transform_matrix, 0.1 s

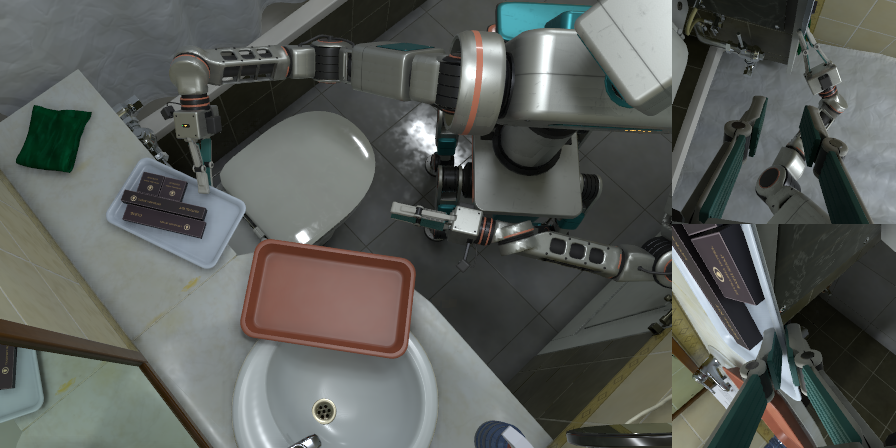R 309 -838 12, 79 9 -61, -61 25 -75, 6. L 346 -385 14, -21 -97 -10, 1 -11 99, 34. Camera 762 -509 1230, -30 -2 -95, -6 100 0
right matrix: -0.085 -0.613 0.785 0.309 -0.965 0.248 0.088 -0.838 -0.249 -0.750 -0.613 0.012; gripper: 0.006
left matrix: 0.978 0.013 -0.206 0.346 -0.204 -0.106 -0.973 -0.385 -0.035 0.994 -0.101 0.014; gripper: 0.034

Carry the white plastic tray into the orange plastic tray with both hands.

right matrix: 0.108 -0.651 0.751 0.271 -0.960 0.127 0.249 -0.820 -0.257 -0.748 -0.612 0.014; gripper: 0.000
left matrix: 0.979 0.015 -0.205 0.341 -0.202 -0.107 -0.974 -0.406 -0.036 0.994 -0.102 0.012
